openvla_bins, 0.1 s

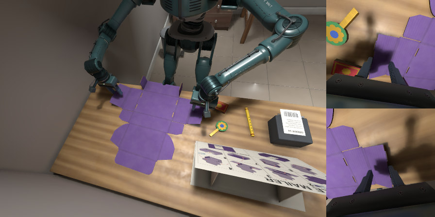R -269 -95 865, 26 49 83, -91 -16 38, 45. L 181 4 746, 1 43 90, -95 -27 13, 46. Base. Camera 726, -13 -47 -88

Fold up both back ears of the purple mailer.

131 127 124 127 130 127 103 124 126 125 128 127 129 105 128 128 128
